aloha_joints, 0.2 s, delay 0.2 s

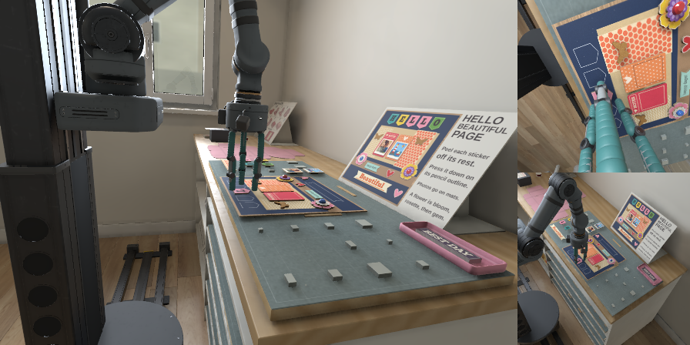R joints 78 -84 35 132 -4 15 -113, 366 -127 48, -1 0 -100, 91 42 -1, 49. Torso joints 752. Base. Camera 220 -791 251, 26 93 -25, 97 -25 7
[1.368, -1.466, 0.613, 2.312, -0.062, 0.258, -1.972, 0.38, 0.752, 0.000, 0.000, 0.000]

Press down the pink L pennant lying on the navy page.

[1.331, -1.448, 0.625, 2.274, -0.070, 0.288, -1.960, 0.22, 0.752, 0.000, 0.000, 0.000]
